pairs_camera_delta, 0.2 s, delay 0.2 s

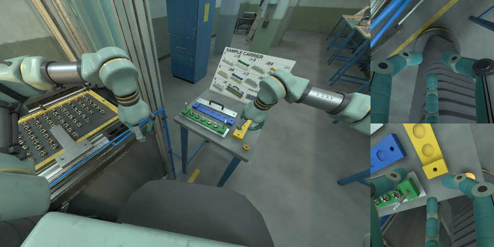R 277 9 575, 0 52 86, -4 85 -52, 48, tips 0 -47 147, 21 12 147, -21 12 147. L -160 34 466, 0 67 74, 72 -52 47, 32, tips 0 24 147, 21 -12 147, -20 -12 146. Base. Head 8 47. Camera 532, 0 -68 -73

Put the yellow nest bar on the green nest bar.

R: position x=-9 y=+24 z=+22 rotation rx=-2.9 ry=+17.4 rz=+20.2 grip=-1 index index_x=+0 index_y=+0 index_z=-1 middle middle_x=+0 middle_y=+1 middle_z=+0 | L: position x=-137 y=-43 z=+42 rotation rx=-0.4 ry=-13.4 rz=-14.8 grip=-1 index index_x=+0 index_y=+0 index_z=+0 middle middle_x=+0 middle_y=+0 middle_z=+0 | head pan=-0.1 tilt=+0.0
